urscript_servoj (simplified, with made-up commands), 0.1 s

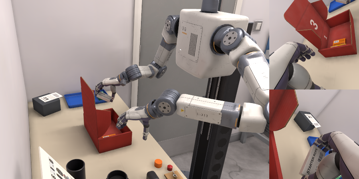R joints -2 30 -30 124 -27 -89 70, 456 -263 124, 24 -18 -95, 78 -55 30, 75, tips 15 2 125, 21 92 125, 4 92 125, -13 91 121, -27 89 109. L joints 30 65 -50 121 70 -41 -10, 453 179 183, 10 -14 -98, -57 80 -17, 86, tips 15 4 125, 21 -97 125, 4 -97 125, -12 -98 122, -28 -98 106. Torso joints 792. Base. Camera 754 904 710, -34 -84 -41, -93 36 4
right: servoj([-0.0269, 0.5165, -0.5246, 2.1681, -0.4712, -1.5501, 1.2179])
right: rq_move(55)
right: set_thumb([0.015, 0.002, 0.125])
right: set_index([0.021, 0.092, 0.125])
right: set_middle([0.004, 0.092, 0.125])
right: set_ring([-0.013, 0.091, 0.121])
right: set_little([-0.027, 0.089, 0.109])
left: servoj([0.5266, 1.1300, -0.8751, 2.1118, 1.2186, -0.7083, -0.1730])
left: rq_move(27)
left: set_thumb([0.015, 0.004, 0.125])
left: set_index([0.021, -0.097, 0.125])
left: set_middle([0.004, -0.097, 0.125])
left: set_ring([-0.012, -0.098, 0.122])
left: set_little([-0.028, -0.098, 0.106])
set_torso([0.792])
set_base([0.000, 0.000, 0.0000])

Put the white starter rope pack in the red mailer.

right: servoj([-0.0067, 0.4979, -0.6534, 2.2147, -0.4673, -1.4921, 1.1300])
right: rq_move(94)
right: set_thumb([0.016, 0.013, 0.126])
right: set_index([0.021, 0.087, 0.126])
right: set_middle([0.004, 0.090, 0.124])
right: set_ring([-0.012, 0.089, 0.122])
left: servoj([0.5268, 1.1304, -0.8747, 2.1120, 1.2195, -0.7083, -0.1732])
left: set_ring([-0.012, -0.097, 0.121])
left: set_little([-0.028, -0.099, 0.106])
